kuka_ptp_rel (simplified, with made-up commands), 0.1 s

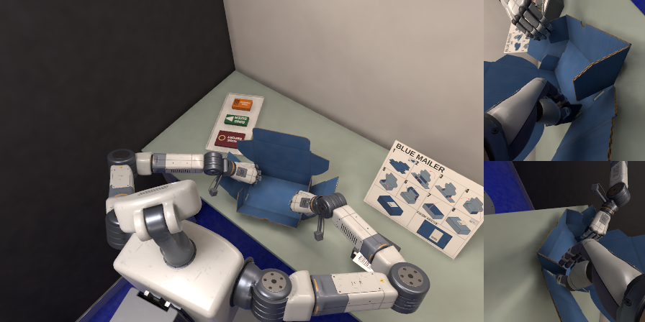R joints 67 60 -88 114 88 -39 -56, 474 -150 87, 34 4 -94, -11 99 0, 18, tips 15 30 124, 21 62 126, 4 65 125, -12 64 122, -28 66 109. L joints 61 47 -87 106 54 -35 -24, 543 98 53, 46 5 -89, -12 99 0, 0, tips 15 -42 123, 20 -54 125, 5 -53 125, -12 -51 121, -27 -50 109. Torso joints 740. Base. Camera -146 -382 1352, 47 35 -81, 45 -89 -12

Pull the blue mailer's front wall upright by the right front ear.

R: GRIP(10.0)
R: SET_thumb({thumb_x 0.0, thumb_y 1.6, thumb_z 0.0})
R: SET_index({index_x 0.0, index_y -3.2, index_z -1.0})
R: SET_middle({middle_x 0.0, middle_y -1.5, middle_z 0.0})
R: SET_ring({ring_x 0.0, ring_y -1.9, ring_z 0.0})
R: SET_little({little_x 0.0, little_y -1.9, little_z 0.0})
